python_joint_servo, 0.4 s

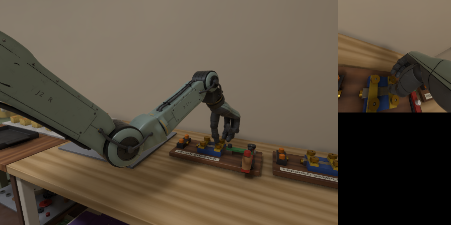R joints 24 40 79 -4 -82 6, 752 -286 69, 0 0 -100, 87 -50 0, 32, tips 19 30 148, 31 81 150, 8 82 150, -13 49 79. Torso joints 582. Base. Camera -17 -432 362, 87 43 -24, 44 -90 0
arm.servo_j([0.410, 0.693, 1.382, -0.068, -1.433, 0.100])
arm.gripper.move(0.032)
arm.move_thumb(0.019, 0.030, 0.148)
arm.move_index(0.031, 0.081, 0.150)
arm.move_middle(0.008, 0.082, 0.150)
arm.move_ring(-0.013, 0.049, 0.079)
torso.move(0.582)
base.move(0.000, 0.000, 0.000)

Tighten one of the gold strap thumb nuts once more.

arm.gripper.move(0.019)
arm.move_thumb(0.019, 0.036, 0.148)
arm.move_index(0.031, 0.072, 0.150)
arm.move_middle(0.008, 0.073, 0.150)
arm.move_ring(-0.013, 0.048, 0.079)
